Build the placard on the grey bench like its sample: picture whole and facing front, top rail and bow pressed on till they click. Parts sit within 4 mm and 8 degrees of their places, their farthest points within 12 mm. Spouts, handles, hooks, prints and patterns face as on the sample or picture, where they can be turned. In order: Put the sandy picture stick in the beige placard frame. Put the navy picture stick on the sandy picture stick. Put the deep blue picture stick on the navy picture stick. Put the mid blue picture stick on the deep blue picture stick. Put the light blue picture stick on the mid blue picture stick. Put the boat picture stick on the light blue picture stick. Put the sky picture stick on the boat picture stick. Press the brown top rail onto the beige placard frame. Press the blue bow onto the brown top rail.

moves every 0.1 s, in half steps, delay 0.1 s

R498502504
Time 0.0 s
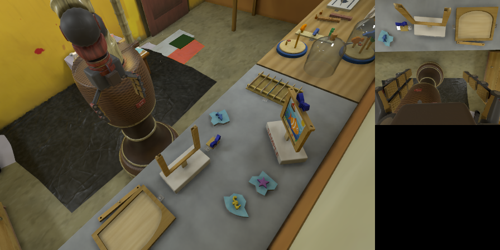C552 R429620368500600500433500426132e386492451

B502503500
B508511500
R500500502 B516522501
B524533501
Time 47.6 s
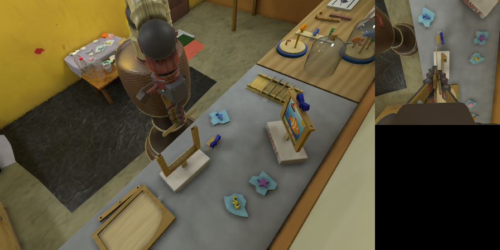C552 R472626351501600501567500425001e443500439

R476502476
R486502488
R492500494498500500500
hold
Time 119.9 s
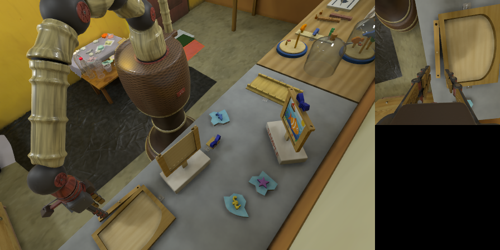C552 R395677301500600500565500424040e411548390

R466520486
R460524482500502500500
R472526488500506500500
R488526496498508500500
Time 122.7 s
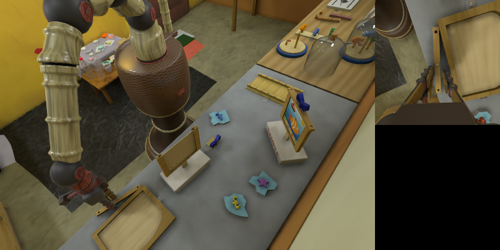C552 R402687312500600500554500416024e413547392

R522510518
R512508510
R506504506
hold
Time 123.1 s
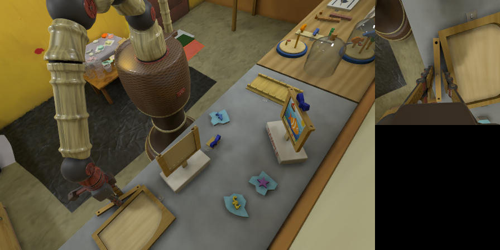C552 R405689314500600500554500416024e415546393

hold
R500502504500500500476
hold
hold
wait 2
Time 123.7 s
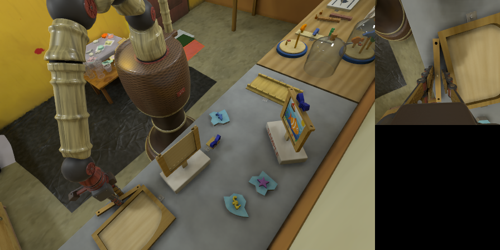C552 R405689314500600500554500416016e415547393

R500500504
hold
hold
hold
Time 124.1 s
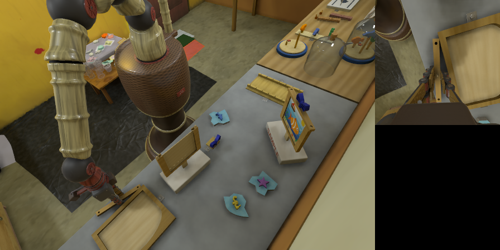C552 R405689314500600500554500416015e415546393

hold
R500490504
R498476504
R500454502
R502434504
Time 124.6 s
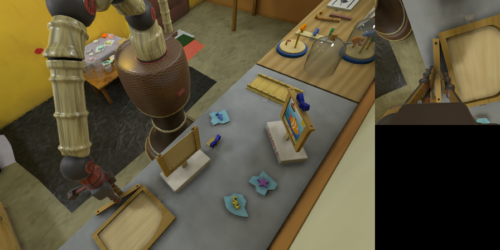C552 R405684314500600500554500416015e416543394

R508416508
R514404512502498500500
R524400516502496500500
R532402520502496498500
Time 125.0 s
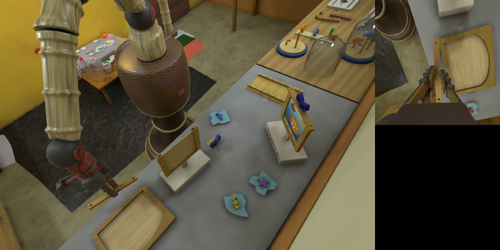C552 R409665316499600500555500417015e418530402

R536404522502496498500
R538404524502494500500
R540406526502494500500
R542408526500496498500
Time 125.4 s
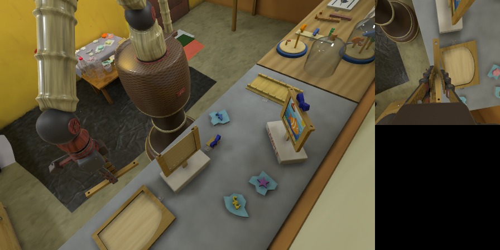C552 R417644320499600500558500419015e423517413

R552416532500496498500
R562426538502496500500
R574446544502496500500
R584464548502496498500
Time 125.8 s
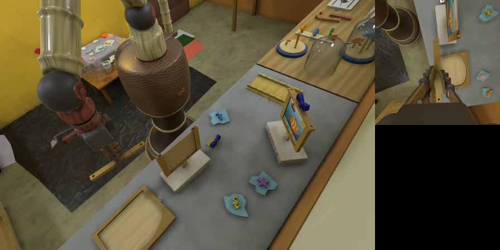C552 R431628327499600500561500421015e430508424

R588482552502494498500
R588492552500494498500
R588500552500496498500
R586502550500496498500
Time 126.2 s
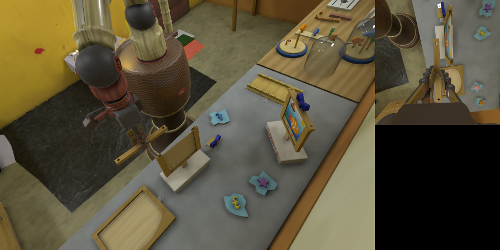C552 R451626338500600500564500423015e437503432

R574506544502496500500
R558508536
R542506524500498498500
R528504518
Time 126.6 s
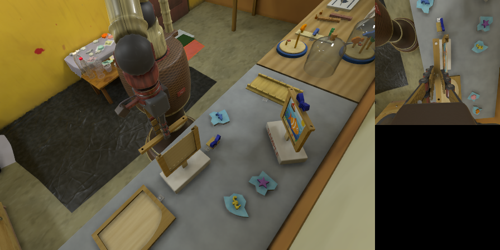C552 R464628345499600500565500424015e442502436

R514504514500498498500
R506502508
R502500504
hold
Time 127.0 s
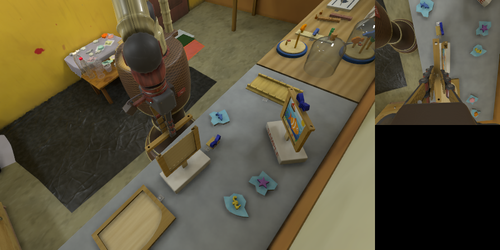C552 R467628346500600500566500425015e442502436

hold
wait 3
R506500496
R512504488
R518508482
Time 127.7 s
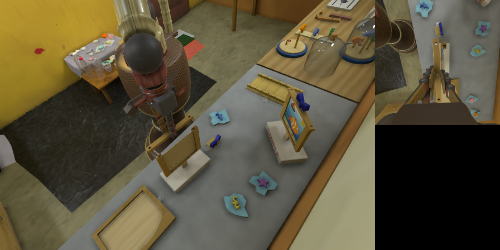C552 R468629345500600500566500425015e443503435

R522510480
R516510488
R506510498
R498510504
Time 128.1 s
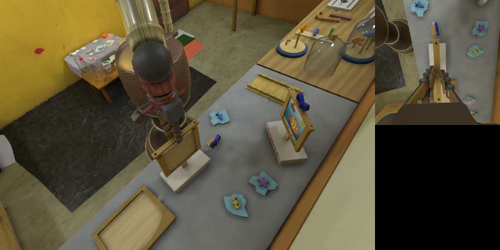C552 R472632341500600500566500425015e445505431

R498510504
R498510502
R498508502
hold
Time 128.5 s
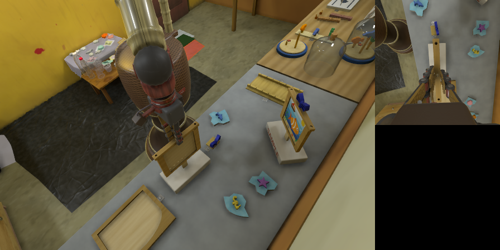C552 R471634341500600500566500425015e445506430

hold
hold
hold
R498506504
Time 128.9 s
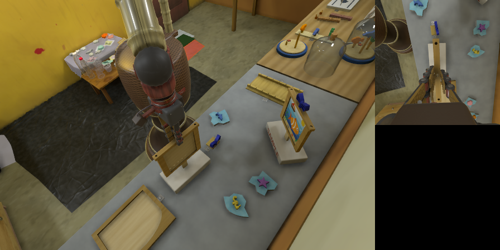C552 R471634341500600500566500425015e445506430

R498514506
R498522508
R496532510
R496540510
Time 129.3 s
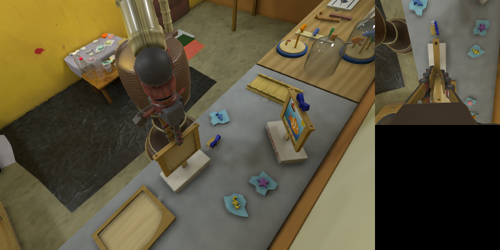C552 R471635341500600499566499425015e445506430

R496548512
R496552512
R496554512
hold
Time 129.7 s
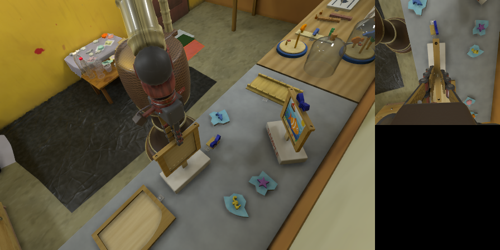C552 R471635341500600498566498425015e446506429

hold
hold
R496542510
R496528508
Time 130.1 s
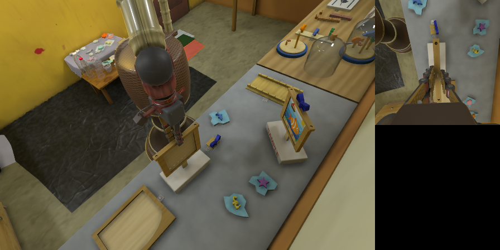C552 R471635341500600498566499425015e446507429

R496514506
R498502504
R498496504
R498494504
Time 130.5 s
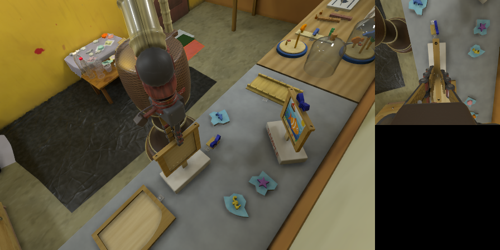C552 R472635341499600499566500425015e446506430

hold
hold
R498494504502500498513
hold
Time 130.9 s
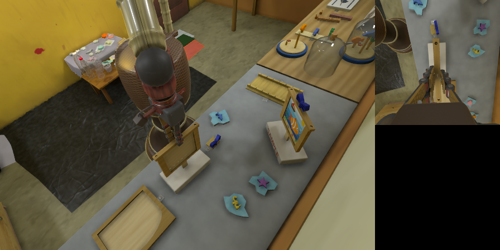C552 R471635341500600499566500425015e445506430

hold
hold
hold
hold
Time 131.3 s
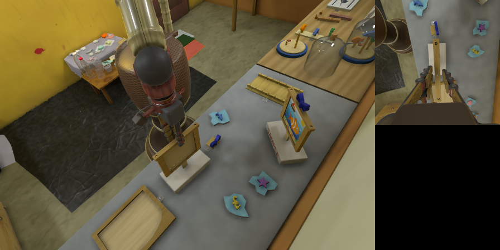C552 R471634341500600500566500425028e445506430

hold
hold
hold
R498486504
R500474504
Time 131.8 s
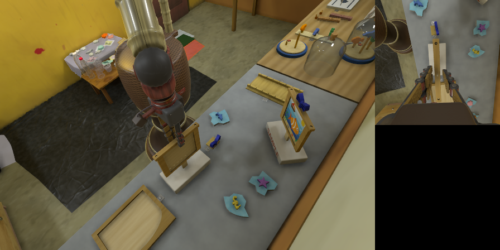C552 R471634341500600500566500425028e445506430

R504458508
R510452514500504500508
R516460518500516500500
R520478522500528500500
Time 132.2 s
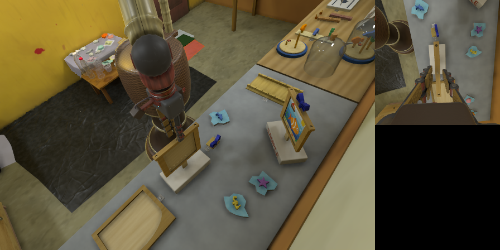C552 R473625343500600500564500423028e445502435

R522492524500534500500
R522496526500536500500
R524498528500536500500
R524498528500536500500
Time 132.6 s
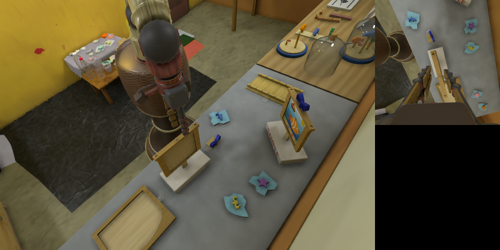C552 R478623347500600500542500409036e446501439

R524498526500536500500
R524498526500536500500
R524498528500536500500
R524498528500536498500
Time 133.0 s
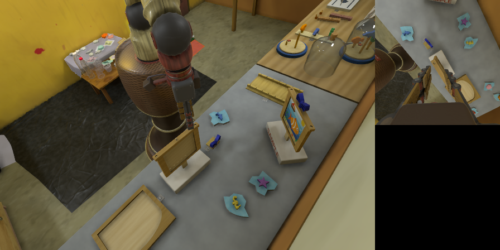C552 R484623353499600500516500401036e448500442

R524498526500536498500
R524498526500536500500
R524498526500536500500
R524498526500536500500
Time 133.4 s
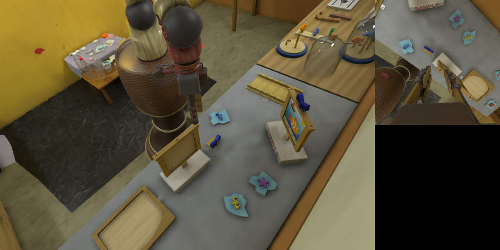C552 R490623358500600500488499401036e449499445

R524498526500536498500
R524500526500536498500
R522500526502536500500
R524500526502536500500
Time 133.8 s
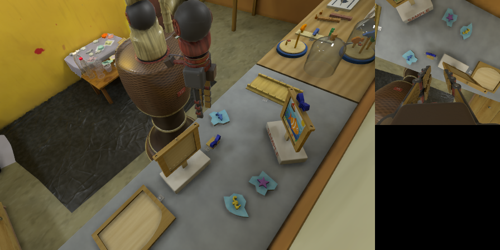C552 R495623363500600499461499408036e451498447

R524502524500538498500
R522506524500538498500
R520512524500536500500
R518520522500536500500
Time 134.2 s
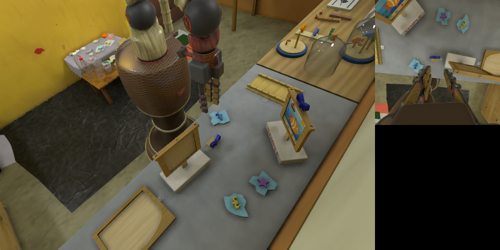C552 R501624368500600500437500423036e452498449

R514526518500536500500
R508528512500536500500
R504530508500536498500
R502532506500536498500
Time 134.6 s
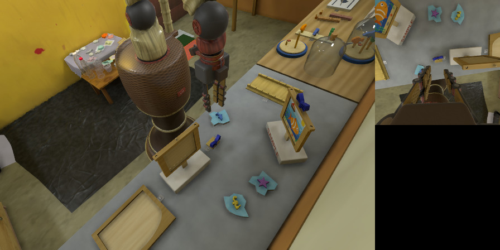C552 R504630371499600500418499443036e455500447

R498534504500536500500
R496534502500536500500
R496534500500536500500
R496532500500536498500
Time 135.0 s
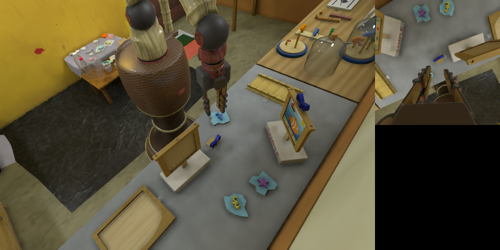C552 R504638371500600500405500467036e457502444

R496532500498536498500
R496534502498536500500
R498534502500536500500
R498534500500536500500
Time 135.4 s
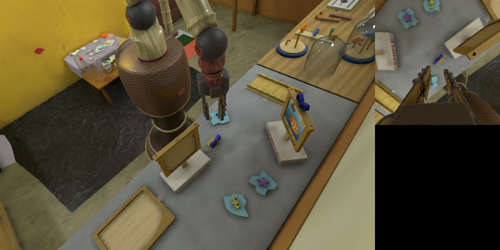C552 R504645371500600500400500495036e459505440

R496534500500536500500
R496534502500536500500
R496532502498536500500
R496532502498536500500
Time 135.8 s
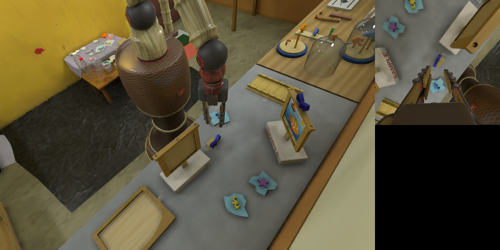C552 R504653371499600500403499523036e461509437

R498534502500536498500
R498534502500536498500
R496532500500536500500
R496534500500534500500
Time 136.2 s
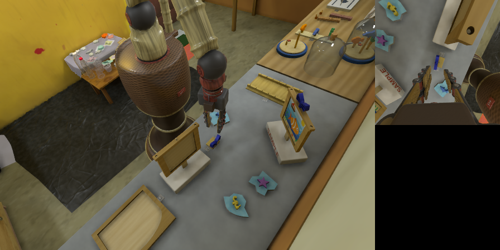C552 R504661371500600500413500548036e463512433

R496538500498524500500
R496540498498514500500
R496538500
R496532500
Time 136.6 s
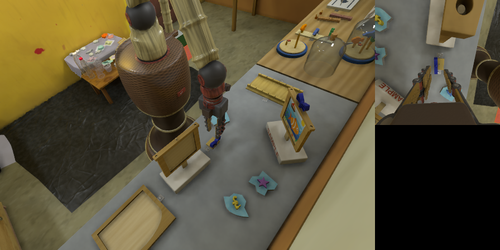C552 R503669370499600500422499562036e466517428

R496520500
R496510500
R498502502
hold
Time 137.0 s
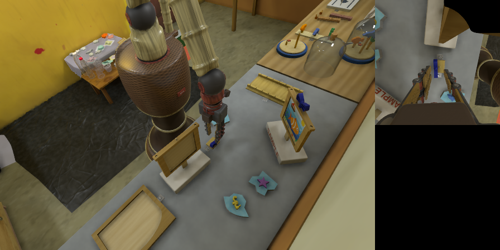C552 R503674370500600500421500562036e466519427

hold
hold
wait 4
R500508500
R504520496500502500500
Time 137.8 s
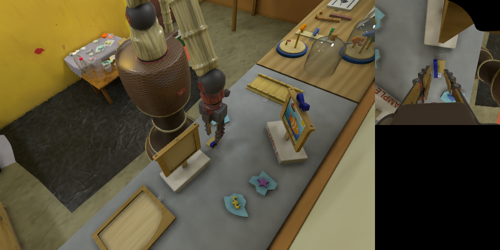C552 R503674370500600500421500562036e467519427

R504532496
R504536498
R500534502
R498526502
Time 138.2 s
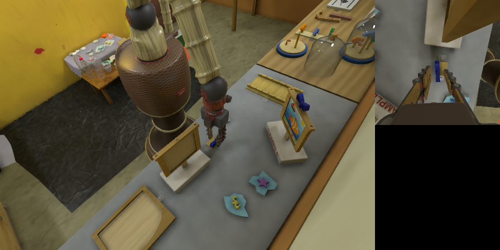C552 R504682369499600500422499563036e469524423

R498516502
R498508502
hold
hold
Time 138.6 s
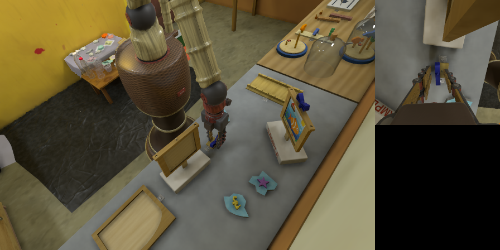C552 R504684369499600500422500563036e470526422

R498500502500500498473
hold
R498498502500500500500
hold
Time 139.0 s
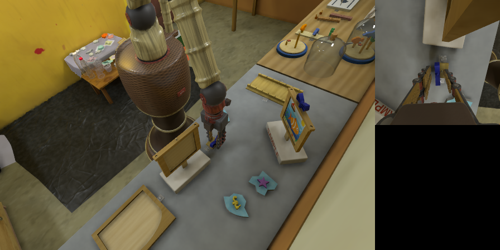C552 R504684369500600500422500563036e470526421

hold
hold
hold
hold
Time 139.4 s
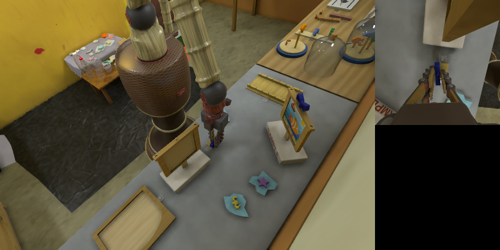C552 R504684369500600500422500562013e470526422

hold
hold
hold
R498500502500500500497
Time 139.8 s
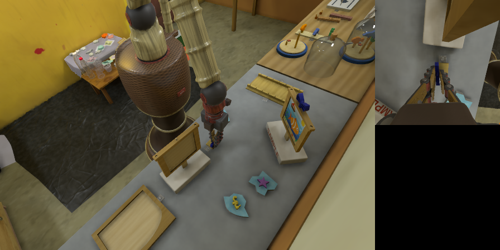C552 R504684369500600500422500563010e470526422

hold
hold
hold
hold
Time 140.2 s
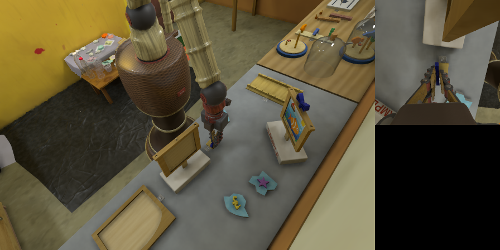C552 R504684369500600500422500563009e470526421

hold
hold
R500488502
R500474502
R498452502
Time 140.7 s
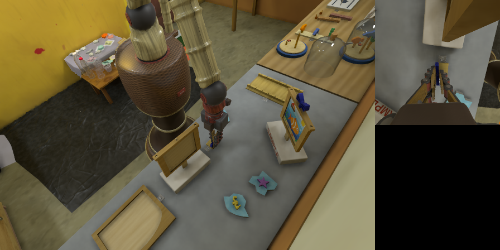C552 R504683369500600500422500563008e469524423

R498434502
R498412502
R498400502
R500392500
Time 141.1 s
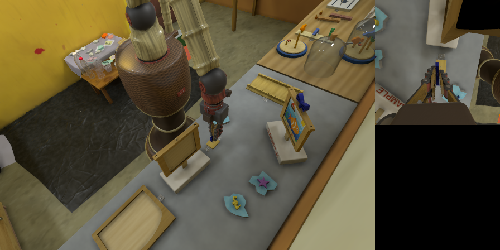C552 R504667369500600500422500562008e464514431

R498392502
R500392500
R500392500
R498396500
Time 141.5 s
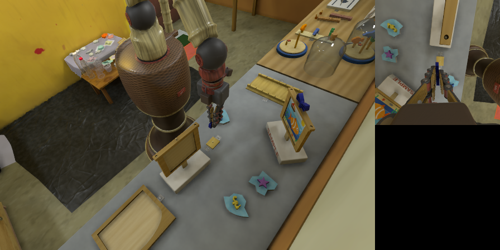C552 R504643369500600500422500562008e457504442

R494402498
R490422494500502500500
R484444488500504500500
R472466478502506500500
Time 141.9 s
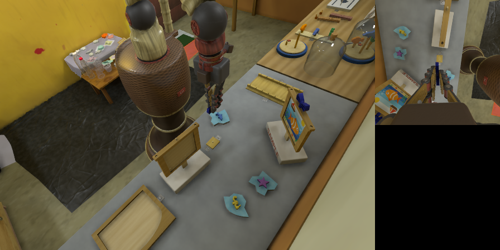C552 R503625368500600499422501563008e452498449

R460484466502506500500
R442494452500508500500
R426496440500510502500
R418498436500512502500
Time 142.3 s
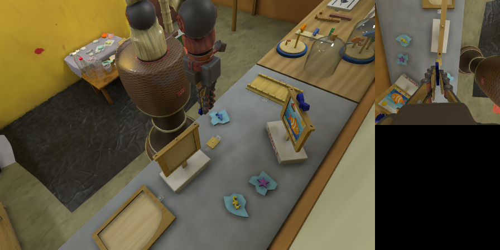C552 R493621359500600500426500567008e449499444

R420502436500512500500
R430504444498510500500
R442508456498508502500
R460506470498506502500
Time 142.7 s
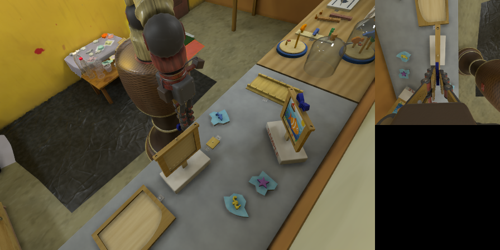C552 R477622346501600500432500573008e445501437

R474506482
R484502490498502500500
R490502496
R496500500500500502495
